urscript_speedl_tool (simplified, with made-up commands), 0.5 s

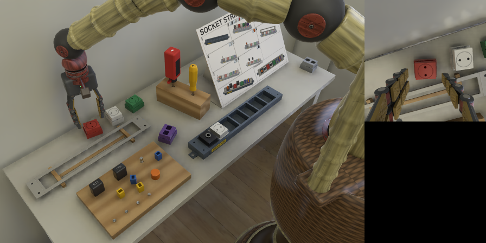R -302 796 791, 0 100 0, 88 0 47, 66. Base. Camera 879, 0 72 69, 100 0 0

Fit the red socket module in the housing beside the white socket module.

speedl(in_tool([0.010, 0.001, 0.048, 0.01, 0.02, -0.02]), a=5)
rq_move(127)
set_base([0.000, 0.000, 0.000])
